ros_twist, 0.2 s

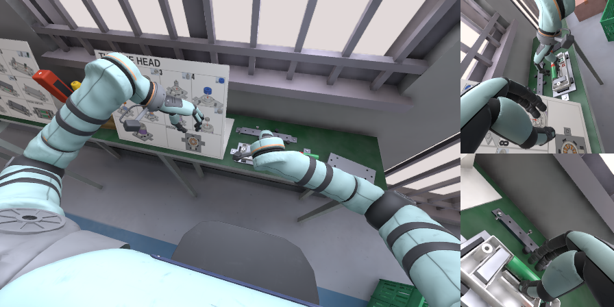R 461 3 816, 12 0 -99, 99 0 12, 24, tips 13 21 105, 21 58 106, 6 58 105. L 402 215 943, 0 -1 -100, -50 86 -1, 23, tips 13 -22 104, 20 -57 105, 6 -57 105. Base. Head 14 52. Camera 143 20 1323, 47 15 -87, 24 -97 -4

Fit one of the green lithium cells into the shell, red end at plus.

right_twist: {linear: {x: -0.002, y: 0.000, z: 0.052}, angular: {x: 0.04, y: 0.55, z: 0.00}}
right_gripper: {position: 0.012}
right_thumb: {thumb_x: 0.000, thumb_y: 0.034, thumb_z: 0.000}
right_index: {index_x: -0.005, index_y: -0.036, index_z: 0.000}
right_middle: {middle_x: 0.000, middle_y: -0.026, middle_z: 0.005}
left_twist: {linear: {x: 0.000, y: 0.000, z: 0.000}, angular: {x: 0.00, y: 0.00, z: 0.00}}
left_gripper: {position: 0.023}
left_thumb: {thumb_x: 0.000, thumb_y: 0.000, thumb_z: 0.000}
left_index: {index_x: 0.000, index_y: 0.000, index_z: 0.000}
left_middle: {middle_x: 0.000, middle_y: 0.000, middle_z: 0.000}
cmd_vel: {linear: {x: 0.000, y: 0.000}, angular: {z: 0.00}}
head: {pan: 0.00, tilt: 0.00}
